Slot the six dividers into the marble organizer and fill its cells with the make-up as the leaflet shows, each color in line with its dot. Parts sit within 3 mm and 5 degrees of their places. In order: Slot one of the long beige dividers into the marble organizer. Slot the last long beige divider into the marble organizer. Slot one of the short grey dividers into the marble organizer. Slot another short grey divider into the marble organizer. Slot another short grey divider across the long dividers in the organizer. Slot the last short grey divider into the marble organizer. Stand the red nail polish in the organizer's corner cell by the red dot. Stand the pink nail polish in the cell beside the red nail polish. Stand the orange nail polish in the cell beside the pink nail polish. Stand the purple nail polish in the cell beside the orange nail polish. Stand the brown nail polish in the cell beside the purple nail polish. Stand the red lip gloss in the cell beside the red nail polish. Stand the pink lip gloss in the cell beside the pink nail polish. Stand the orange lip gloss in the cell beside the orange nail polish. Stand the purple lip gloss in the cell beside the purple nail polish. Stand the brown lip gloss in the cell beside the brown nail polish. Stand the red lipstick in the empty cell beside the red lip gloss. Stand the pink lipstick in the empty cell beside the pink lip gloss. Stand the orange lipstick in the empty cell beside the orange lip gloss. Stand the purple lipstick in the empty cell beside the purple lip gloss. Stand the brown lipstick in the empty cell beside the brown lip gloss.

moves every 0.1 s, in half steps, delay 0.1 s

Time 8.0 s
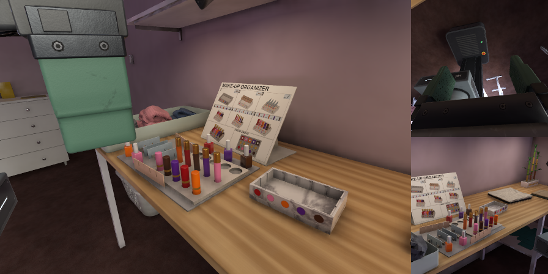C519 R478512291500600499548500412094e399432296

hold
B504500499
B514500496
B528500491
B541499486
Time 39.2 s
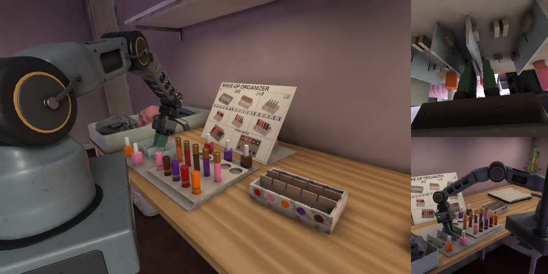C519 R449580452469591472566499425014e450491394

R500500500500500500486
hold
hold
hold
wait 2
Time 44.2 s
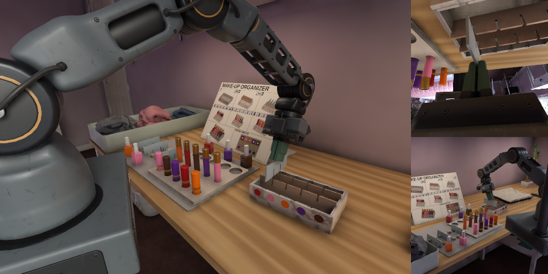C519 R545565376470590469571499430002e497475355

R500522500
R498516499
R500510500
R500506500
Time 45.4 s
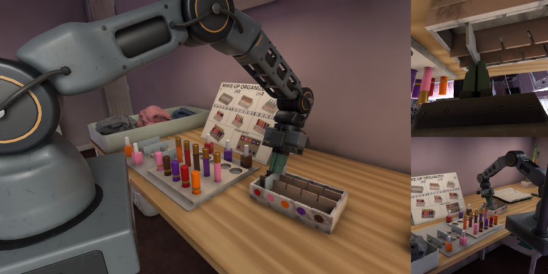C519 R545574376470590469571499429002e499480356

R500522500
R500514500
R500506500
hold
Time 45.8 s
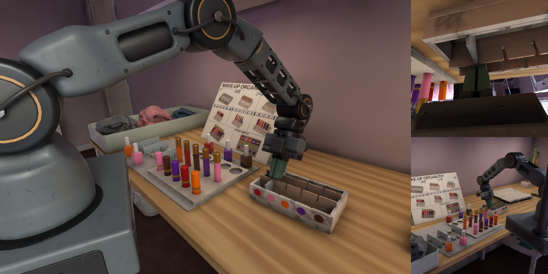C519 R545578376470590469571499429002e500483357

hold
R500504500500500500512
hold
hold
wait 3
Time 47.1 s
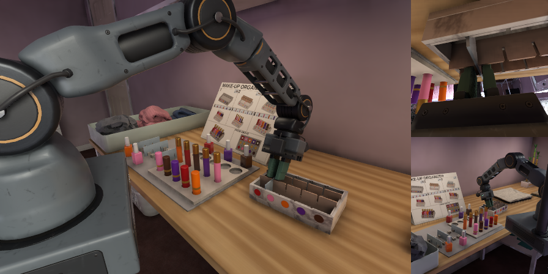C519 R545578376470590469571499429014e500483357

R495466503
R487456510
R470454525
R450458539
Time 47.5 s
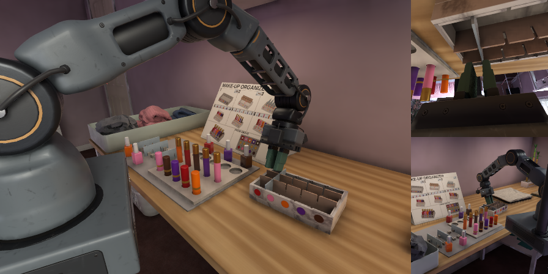C519 R543570378470590469571499429014e498478356

R433466554502502501500
R421474562
R418482567500502500500
R416488569
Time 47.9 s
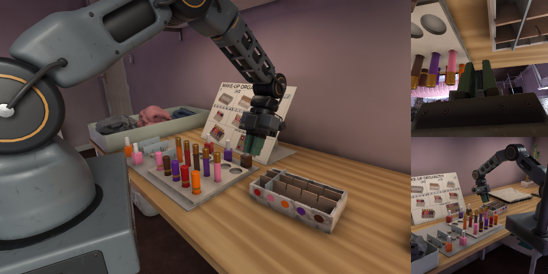C519 R528564389470591470570500429014e490470360

R415492567499502502500
R415496567
R413496569502502501500
R413498569
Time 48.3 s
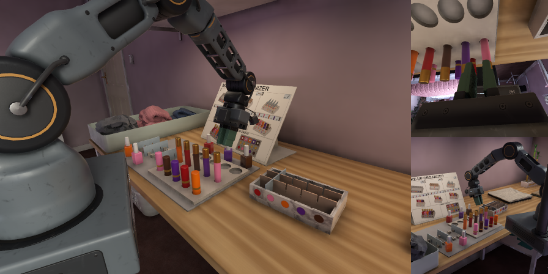C519 R510562404470590470569499428014e481467367

R415498567
R416498569500502500500
R416496569
R413496569
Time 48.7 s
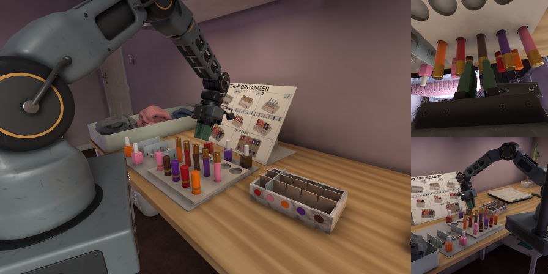C519 R492562419470591470569499427014e471466374

R415496567502502501500
R415498567
R416498569
R416500569500502500500
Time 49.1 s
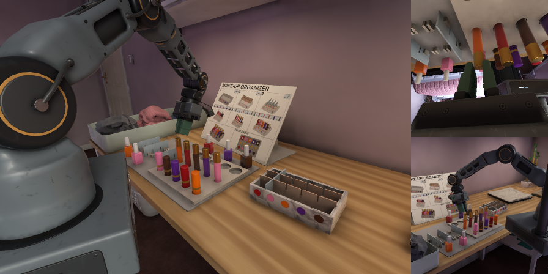C519 R474561433470591471568499427014e463469381

R415502567
R415506567
R419514565502502501500
R425524561
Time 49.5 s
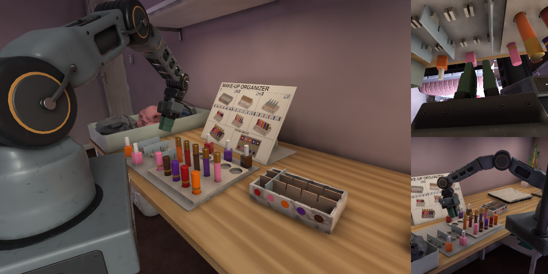C519 R456562448470591471567499426014e454476388

R440532549
R455538536
R474538523
R488536511
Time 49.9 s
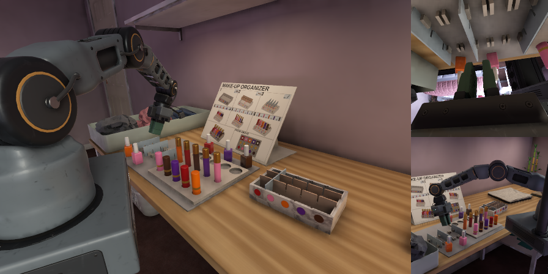C519 R444569458469591471567499426014e448489394

R495526503
R499516502
hold
R503502500
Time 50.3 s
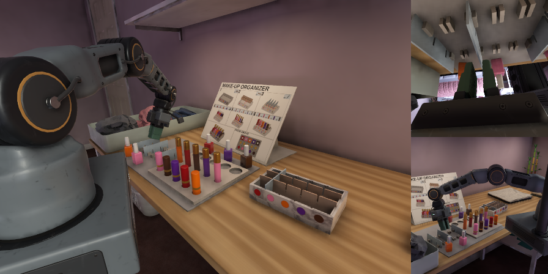C519 R443574459469591472567499426014e447494395

hold
hold
hold
R500506500
R498516499
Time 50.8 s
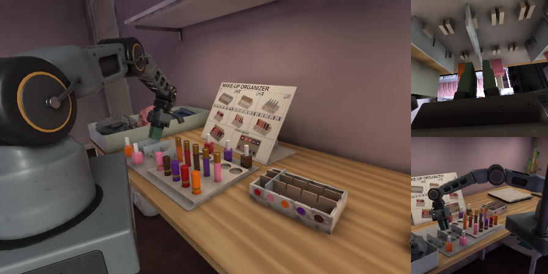C519 R443574459469591472567500425014e447495395

R498524499
R500524500
R502520501
R500514500
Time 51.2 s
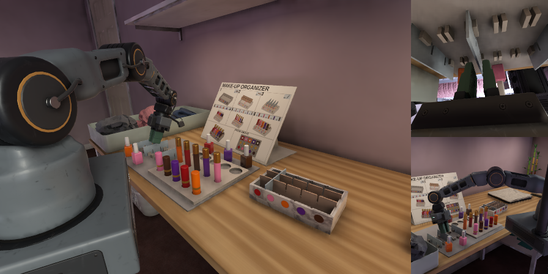C519 R443578459469591472567500425014e447497396

hold
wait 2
R500500500500500500486
hold
hold
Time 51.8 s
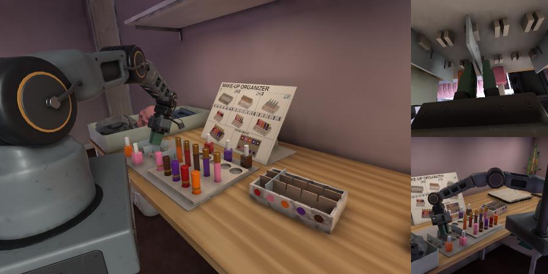C519 R443580458469591472567500425014e447499396

hold
hold
hold
hold
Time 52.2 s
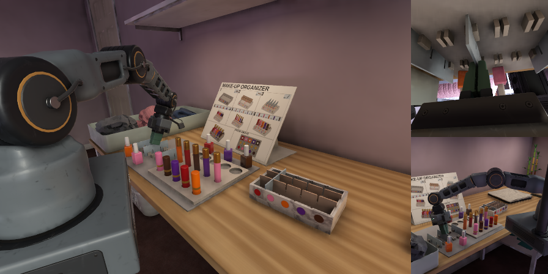C519 R443580458469591472567500425002e447499396

hold
R501490498
R501478498
R500460500
R500446500
R504430498
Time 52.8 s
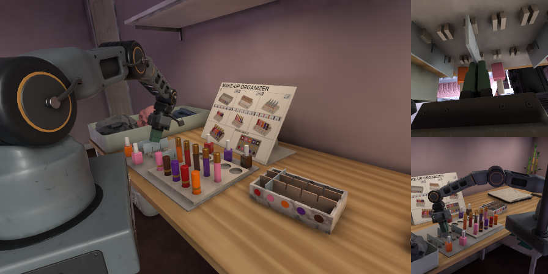C519 R443576458469591472567500425002e447495395

R508422493
R521422484
R535430469
R556442453
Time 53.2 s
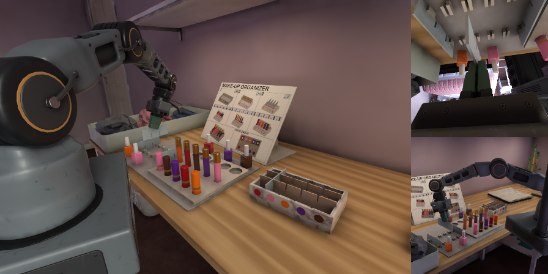C519 R445560457469591472567500425002e447484392

R573454441500498500500
R581466435
R584478431497498500500
R585488430
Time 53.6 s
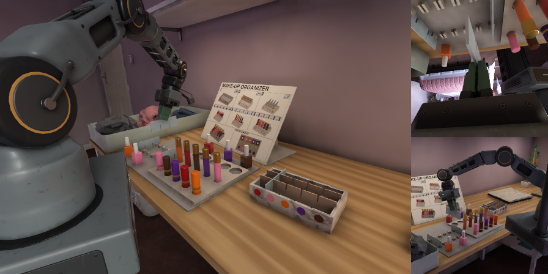C519 R459550446469591472567500426002e454470384

R588494430498498499500
R589496428
R588496430500498500500
R588496430
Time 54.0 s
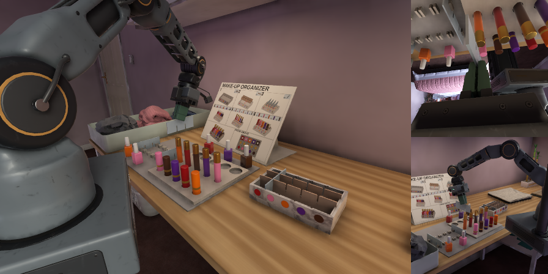C519 R477548430469591471568500427002e461462376

R588496430500498500500
R586496428
R585498430498498499500
R588498430498498499500
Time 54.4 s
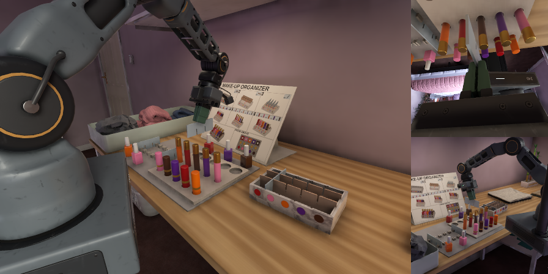C519 R496547415469591471569500427002e469459369

R588498430
R588496430500498500500
R586496428
R585498430498498499500
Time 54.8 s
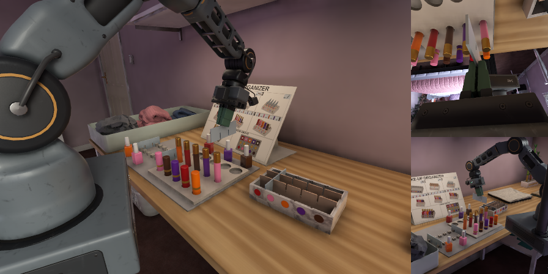C519 R514546400470591471570500428002e477458362

R587500431498498499500
R587506431
R585514430500498500500
R583524433
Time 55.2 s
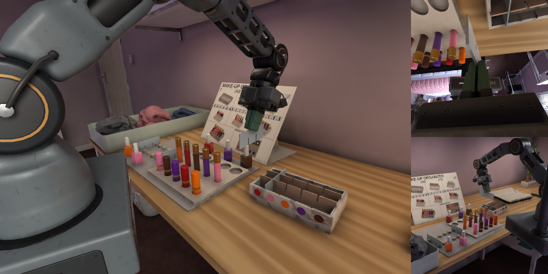C519 R532546385470590470570500429002e486462356

R576536438498498499500
R560550451
R545558464
R526556480501498498500
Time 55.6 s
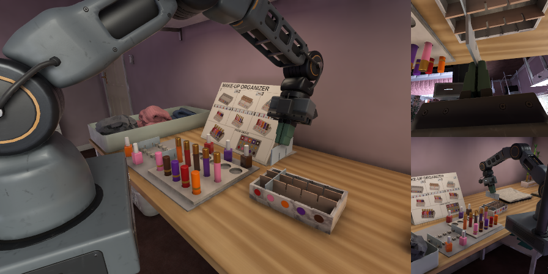C519 R548553372470590469571500430002e496470351

R512548492
R504532498
R502518501
R500508500
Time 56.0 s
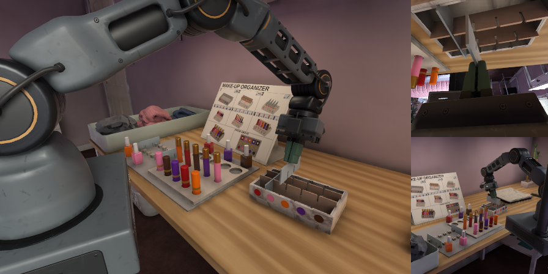C519 R551563369471591469572500430002e500476351

hold
hold
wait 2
R500512500500502500500
R500522500
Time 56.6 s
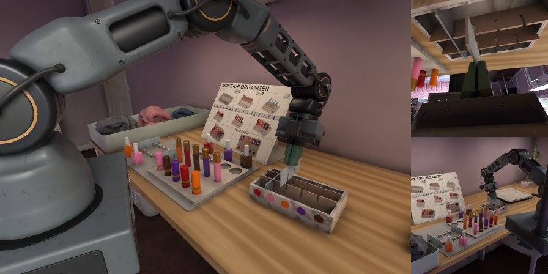C519 R551565369471591470572500430002e500477351

R500526500500502500500
R500522500
R500516500
R500508500
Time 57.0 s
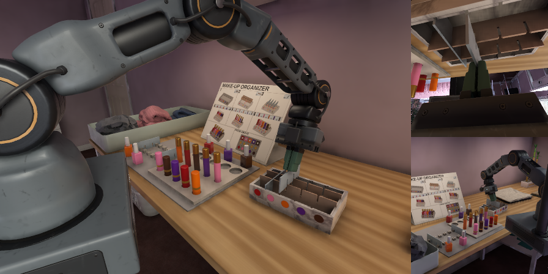C519 R551569369470591470571500429002e501480352

R500504500
R500506500
hold
hold
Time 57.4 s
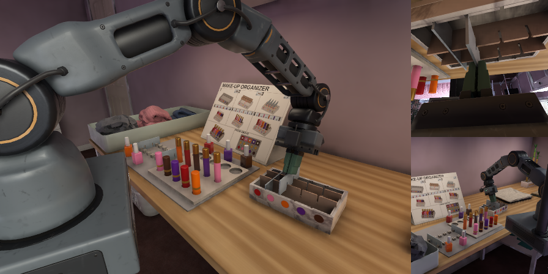C519 R551571369470591470571500429002e501481352

hold
R500510500
R500520500
R500528500
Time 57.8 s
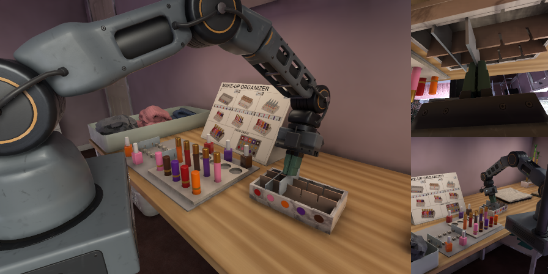C519 R551573369470591470571500429002e501481352

R500526500
R500522500
R500514500
R500506500
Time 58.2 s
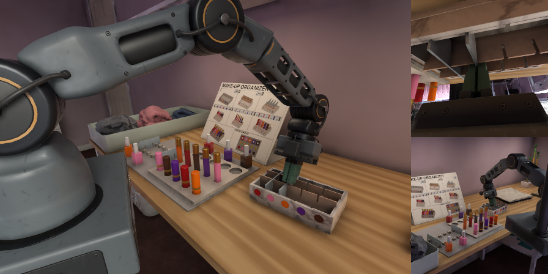C519 R551578369470591470571500429002e503485353

hold
hold
R500502500500500500512
hold
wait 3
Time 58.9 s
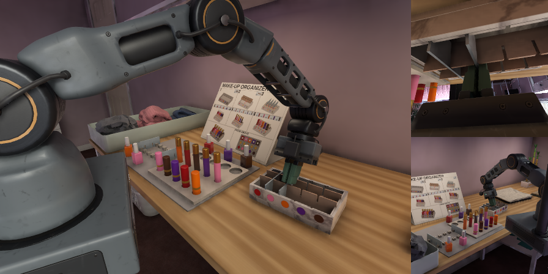C519 R551578369470591470571500429008e503485353

hold
hold
hold
R500492500
R500480500
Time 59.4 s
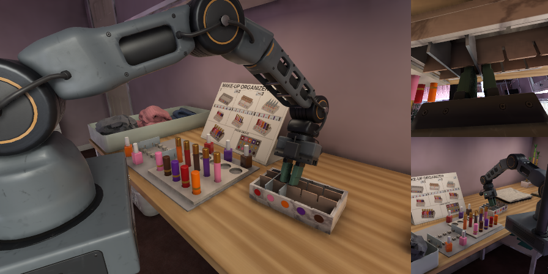C519 R551578369470591470571500429014e503485353

R495466503501500498500
R485456509503500497500
R465454521504500495500
R447456534507502495500
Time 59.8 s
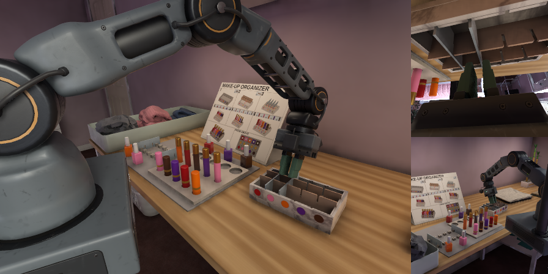C519 R550572370471591471571499429014e501480352

R429462546507502495500
R419470553507502495500
R412478558508502493500
R409484558506502492500
